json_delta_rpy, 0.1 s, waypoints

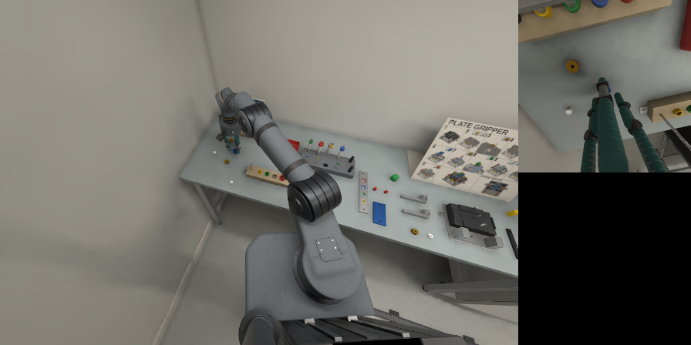R 667 263 39, 0 0 -100, 17 -98 0, 41. Camera 9 166 825, 54 -2 -84, -5 -100 0

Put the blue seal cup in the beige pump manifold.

{"arm": {"position": {"x": -0.1, "y": -1.0, "z": -10.0}, "rotation": {"roll": 0.3, "pitch": -0.5, "yaw": 0.0}}}
